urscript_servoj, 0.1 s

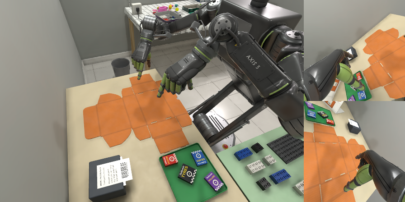R joints 55 31 -44 106 59 -84 9, 501 -82 936, 0 0 -100, 70 71 0, 71, tips 15 -12 123, 15 104 124, 6 44 78, -10 39 70, -22 38 64. L joints 80 51 -55 117 64 -98 55, 480 213 1054, 0 0 -100, -100 0 0, 71, tips 15 12 123, 15 -104 124, 6 -44 74, -10 -40 66, -21 -40 60. Torso joints 380. Base. Camera 683 554 1415, -23 -65 -73, -94 33 1
servoj([0.9682, 0.5419, -0.7741, 1.8503, 1.0244, -1.4611, 0.1628]) # right
rq_move(66) # right
set_thumb([0.015, -0.012, 0.123]) # right
set_index([0.015, 0.104, 0.124]) # right
set_middle([0.006, 0.044, 0.078]) # right
set_ring([-0.010, 0.039, 0.070]) # right
set_little([-0.022, 0.038, 0.064]) # right
servoj([1.4044, 0.8978, -0.9609, 2.0489, 1.1167, -1.7158, 0.9655]) # left
rq_move(66) # left
set_thumb([0.015, 0.012, 0.123]) # left
set_index([0.015, -0.104, 0.124]) # left
set_middle([0.006, -0.044, 0.074]) # left
set_ring([-0.010, -0.040, 0.066]) # left
set_little([-0.021, -0.040, 0.060]) # left
set_torso([0.380])
set_base([0.000, 0.000, 0.0000])

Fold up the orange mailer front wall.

servoj([0.9671, 0.5395, -0.7762, 1.8488, 1.0214, -1.4594, 0.1631]) # right
rq_move(74) # right
set_thumb([0.015, -0.009, 0.124]) # right
set_index([0.015, 0.101, 0.125]) # right
set_middle([0.006, 0.044, 0.074]) # right
set_ring([-0.010, 0.040, 0.066]) # right
set_little([-0.021, 0.039, 0.059]) # right
servoj([1.4018, 0.8982, -0.9617, 2.0535, 1.1149, -1.7155, 0.9693]) # left
rq_move(74) # left
set_thumb([0.015, 0.009, 0.124]) # left
set_index([0.015, -0.101, 0.125]) # left
set_ring([-0.010, -0.041, 0.066]) # left
set_little([-0.021, -0.039, 0.060]) # left
set_base([0.000, 0.000, 0.0001])
